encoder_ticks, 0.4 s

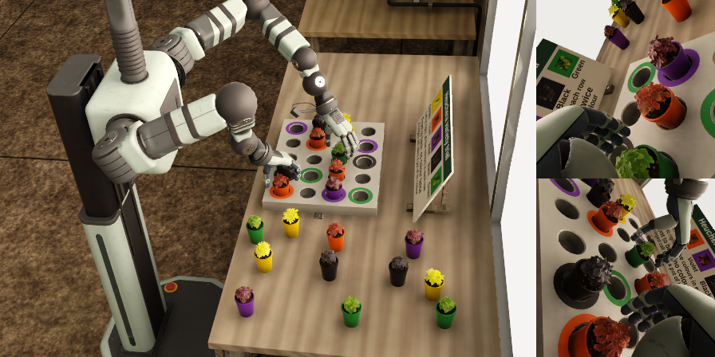R joints 117 -7 53 121 39 32 -8, 374 75 83, 1 0 -100, 80 60 0, 65, tips 12 0 104, 18 78 106, 3 78 106, -11 78 102. L joints 109 54 48 105 25 3 -79, 521 220 78, 0 0 -100, -79 61 0, 66, tips 12 0 104, 18 -78 105, 3 -78 105, -11 -78 102. Torso joints 743. Base. Camera 692 -1399 1370, -18 74 -65, 98 17 -8
3375,1972,2651,3422,2491,2416,1958,65,12,0,104,18,78,106,3,78,106,-11,78,102,3283,2657,2596,3240,2332,2086,1147,66,12,0,104,18,-78,105,3,-78,105,-11,-78,102,743,0,0,2048

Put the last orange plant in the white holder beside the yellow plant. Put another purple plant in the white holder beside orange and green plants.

3449,2204,2588,3554,2401,2396,1771,66,12,0,104,18,79,106,3,79,106,-11,79,102,3314,2577,2656,3272,2404,2117,1263,66,12,0,104,18,-79,105,3,-79,105,-10,-78,102,743,0,0,2048
